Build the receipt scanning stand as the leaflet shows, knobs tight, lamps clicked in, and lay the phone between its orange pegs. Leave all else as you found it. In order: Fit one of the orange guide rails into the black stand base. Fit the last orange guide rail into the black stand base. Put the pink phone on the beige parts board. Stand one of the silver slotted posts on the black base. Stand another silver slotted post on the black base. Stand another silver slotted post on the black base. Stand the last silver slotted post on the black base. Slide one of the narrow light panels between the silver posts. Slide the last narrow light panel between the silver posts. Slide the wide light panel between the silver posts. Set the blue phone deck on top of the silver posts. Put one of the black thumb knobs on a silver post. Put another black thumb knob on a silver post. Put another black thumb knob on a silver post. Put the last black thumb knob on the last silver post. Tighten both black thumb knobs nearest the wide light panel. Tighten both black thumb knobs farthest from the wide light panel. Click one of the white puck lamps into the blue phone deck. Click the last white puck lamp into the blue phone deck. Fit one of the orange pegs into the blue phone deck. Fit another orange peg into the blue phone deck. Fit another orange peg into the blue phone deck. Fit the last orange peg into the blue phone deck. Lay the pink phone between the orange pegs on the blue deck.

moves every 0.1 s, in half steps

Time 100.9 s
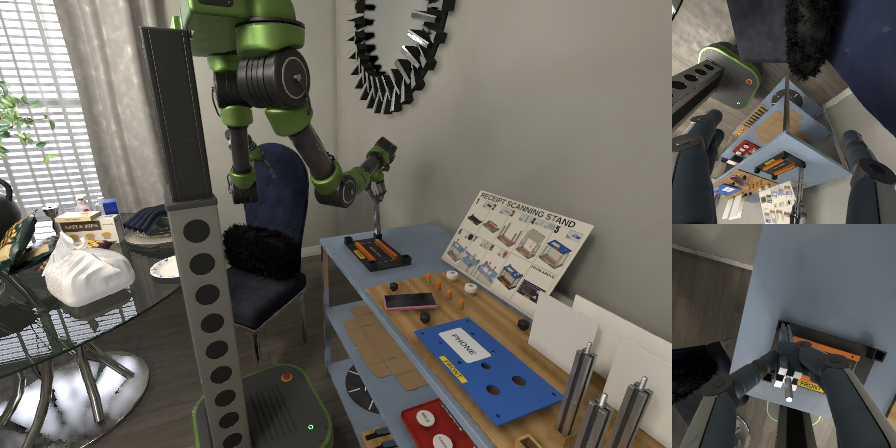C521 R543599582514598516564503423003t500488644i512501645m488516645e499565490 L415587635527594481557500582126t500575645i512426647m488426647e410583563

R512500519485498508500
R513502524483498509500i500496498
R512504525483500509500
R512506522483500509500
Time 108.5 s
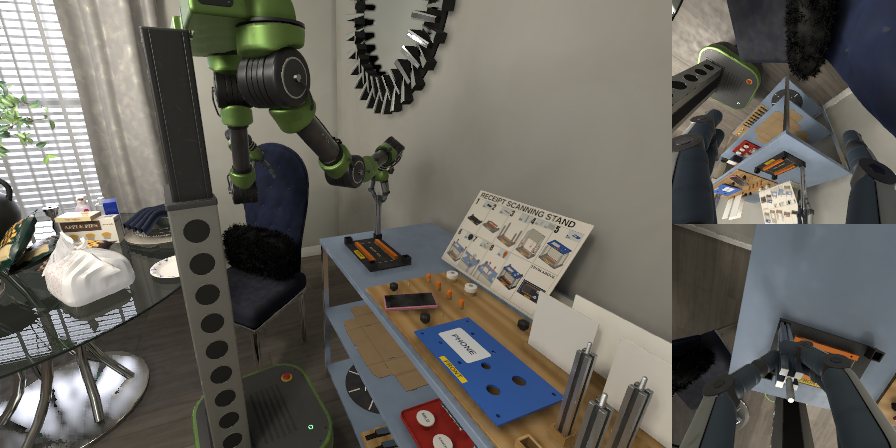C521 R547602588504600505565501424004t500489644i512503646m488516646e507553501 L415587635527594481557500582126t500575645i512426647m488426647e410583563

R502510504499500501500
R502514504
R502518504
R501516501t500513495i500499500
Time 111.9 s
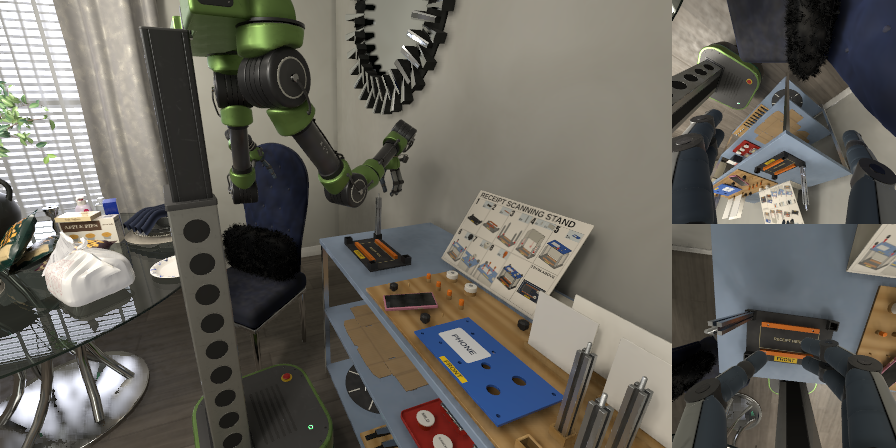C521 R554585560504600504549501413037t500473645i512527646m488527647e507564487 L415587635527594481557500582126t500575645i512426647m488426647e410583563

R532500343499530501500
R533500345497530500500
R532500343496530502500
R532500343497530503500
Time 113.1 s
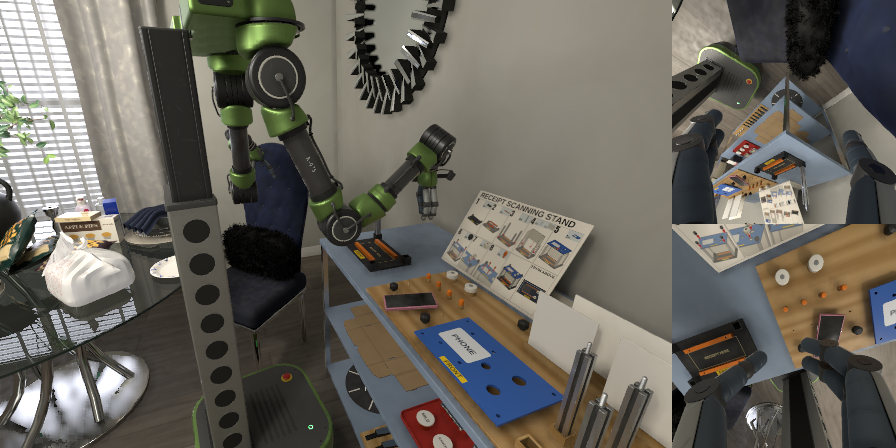C521 R570585489503600502504501400037t500473645i512527646m488527647e500579452 L415587635527594481557500582126t500575645i512426647m488426647e410583563

R530498345503532494500
R530500345503534494500
R532500346501534496500
R532500346501532496500
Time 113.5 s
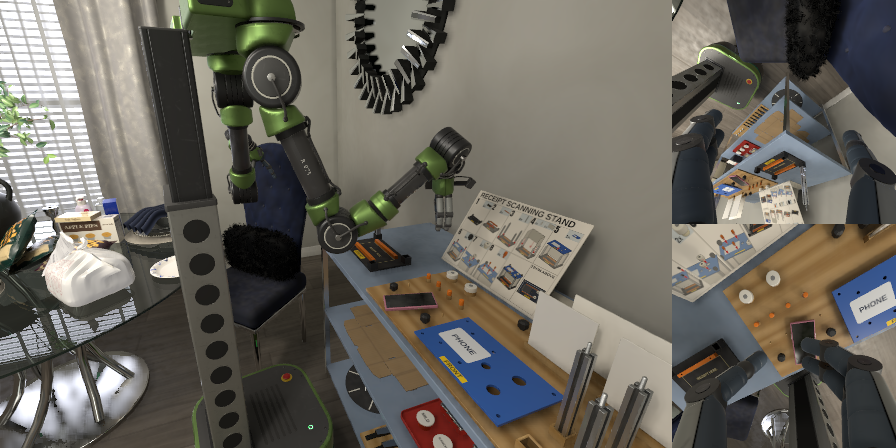C521 R575585466506600503486504401037t500473645i512527646m488527647e499580444 L415587635527594481557500582126t500575645i512426647m488426647e410583563

R532500346500532497500
R532500346500532497500
R532498346500532497500
R532498346499530499500
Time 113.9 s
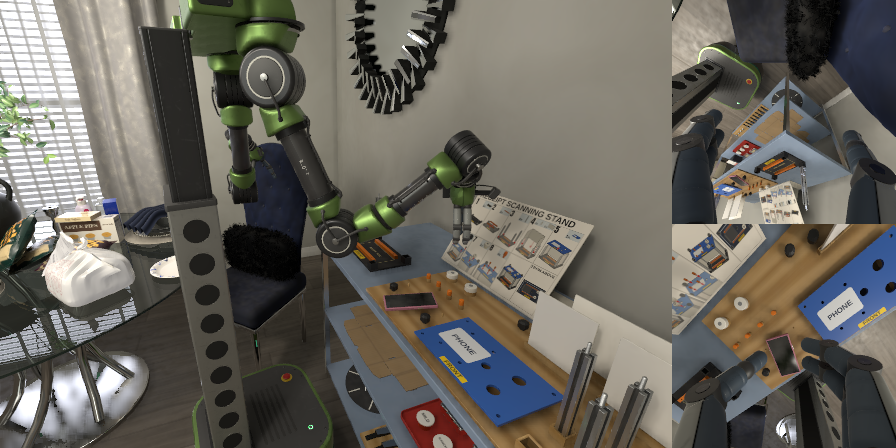C521 R580585442508600503470505405037t500473645i512527646m488527647e500579437 L415587635527594481557500582126t500575645i512426647m488426647e410583563

R530498345499528501500
R530500345497528503500
R532500346499528504500
R532500346497526506500
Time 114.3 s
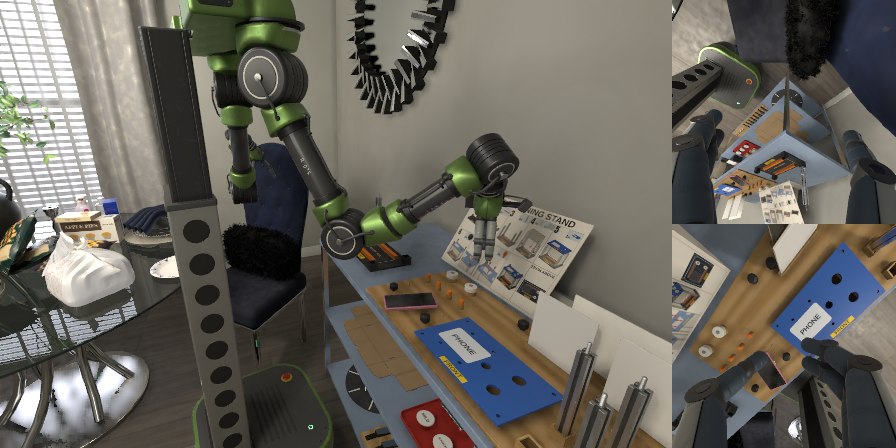C521 R585585419506600501456504410037t500473645i512527646m488527647e504577429 L415587635527594481557500582126t500575645i512426647m488426647e410583563

R532498346497524509500
R532498346497522509500
R532496346499524507500
R532498346499526504500
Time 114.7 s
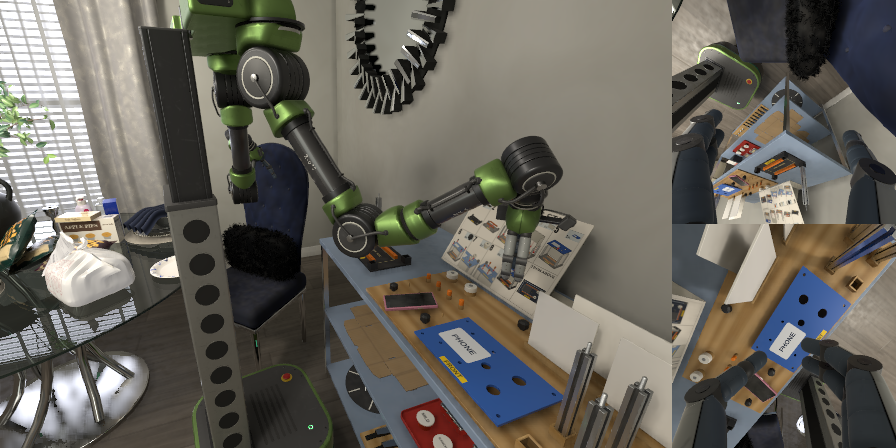C521 R591585395502600500445501417037t500473645i512527646m488527647e512570418 L415587635527594481557500582126t500575645i512426647m488426647e410583563

R530498348499528504500
R530498348499528501500
R530498348499528501500
R529498352500528500500
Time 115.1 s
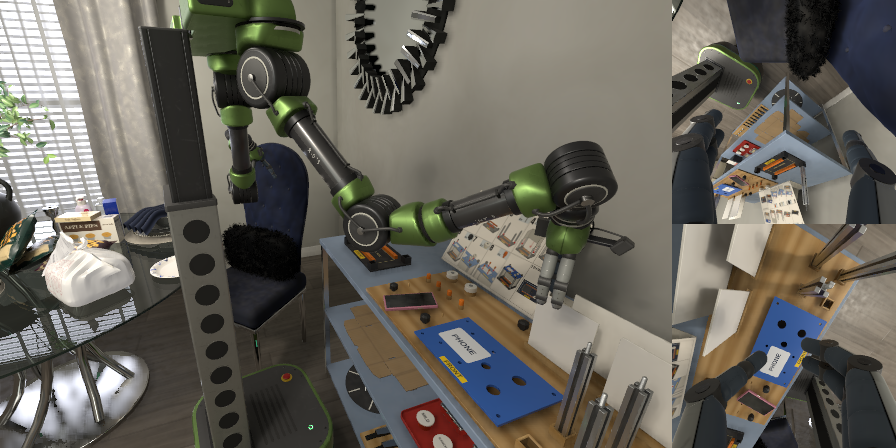C521 R595586375500600500434500424037t500473645i512527646m488527647e518562406 L415586635527594481557500582126t500575645i512426647m488426647e410583563

R527498363499526499500
R523498382499522499500
R517508415499516499500
R510518446499510499500
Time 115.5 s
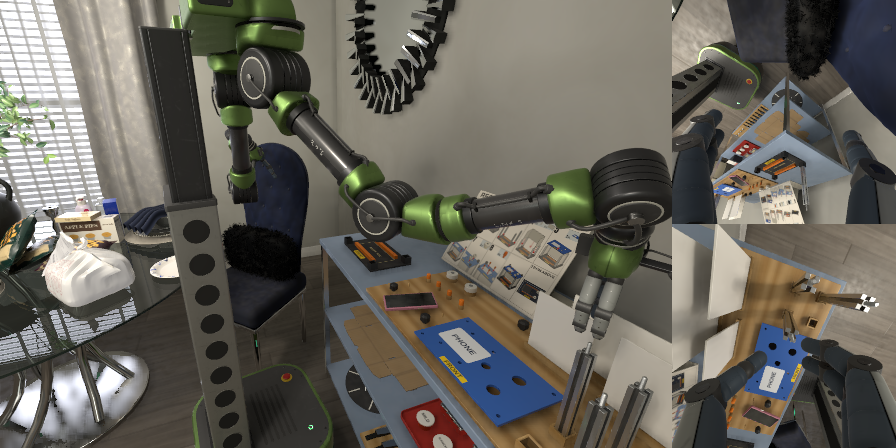C521 R600586354499600501425500434037t500473645i512527646m488527647e522552396 L415586635527594481557500582126t500575645i512426647m488426647e410583563

R503524473
R500522489
R500516497
R497510500
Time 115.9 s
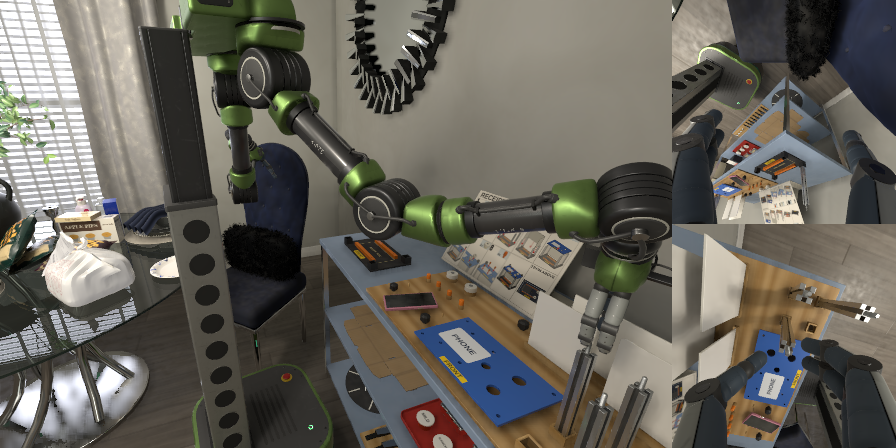C521 R600590352500600500424500435037t500473645i512527646m488527647e522551394 L415586635527594481557500582126t500575645i512426647m488426647e410583563

hold
hold
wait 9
R497498503
hold
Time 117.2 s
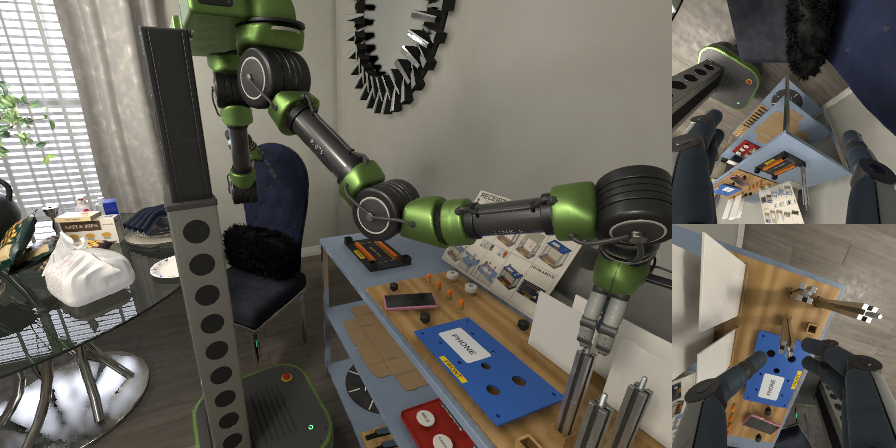C521 R600590352500600500424500435037t500473645i512527646m488527647e522551395 L415586635527594481557500582126t500575645i512426647m488426647e410583563

hold
hold
R496498502
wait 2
R499514501
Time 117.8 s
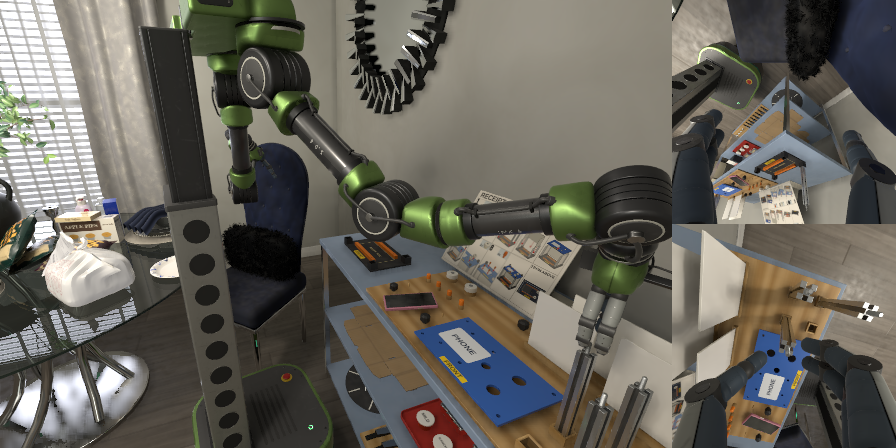C521 R600590352500600500424500435037t500473645i512527646m488527647e522551395 L415586635527594481557500582126t500575645i512426647m488426647e410583563

R499532501
R499548501
R497554500
R497552500
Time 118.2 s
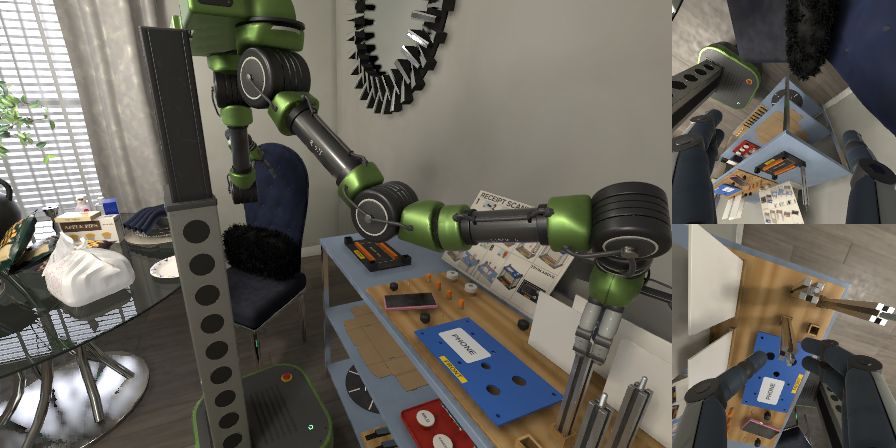C521 R600596352500600500424500435037t500473645i512527646m488527647e521552395 L415586635527594481557500582126t500575645i512426647m488426647e410583563

R497548500
R497540500
R497532500
R497522500
